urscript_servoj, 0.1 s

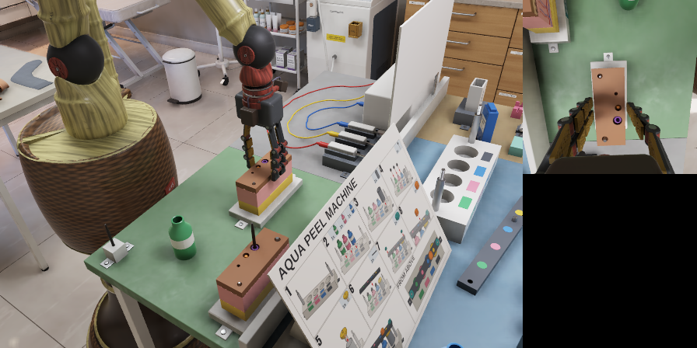R joints 9 6 32 104 0 37 101, 509 -80 986, 0 0 -100, -94 35 0, 64. Torso joints 265. Base. Camera 743 -865 1569, -24 77 -60, 97 24 -7
servoj([0.1655, 0.1105, 0.5555, 1.8198, -0.0051, 0.6518, 1.7658])
rq_move(131)
set_torso([0.265])
set_base([0.000, 0.000, 0.0000])

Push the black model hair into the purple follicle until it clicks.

servoj([0.1645, 0.1043, 0.5483, 1.8189, -0.0050, 0.6659, 1.7667])
rq_move(119)
